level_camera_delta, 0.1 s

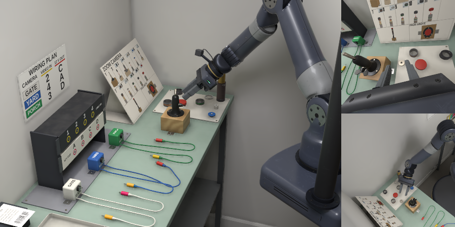R 54 830 1641, -74 68 -1, 1 2 100, 40. Camera 912, 0 49 87, 100 0 0

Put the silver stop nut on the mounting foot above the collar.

R488521505502497496500
